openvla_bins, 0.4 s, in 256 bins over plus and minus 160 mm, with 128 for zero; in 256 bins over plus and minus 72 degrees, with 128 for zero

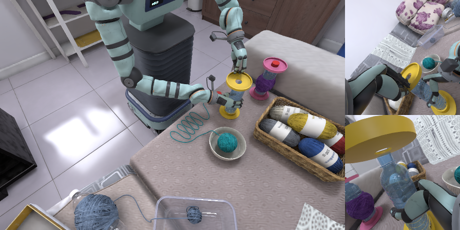R 303 -79 769, 79 -25 56, 56 68 -48, 28, tips 17 18 103, 18 58 104, 3 59 105. L 268 -183 685, 14 76 64, -26 -59 76, 0, tips 9 -34 103, 22 -39 105, 4 -46 107. Camera 677, -4 -59 -81

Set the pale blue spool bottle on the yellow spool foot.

128 128 128 128 128 128 42 127 128 128 128 128 128 129 128 128 133 128 132 119 127 129 0 130 128 128 128 128 128 128 129 127
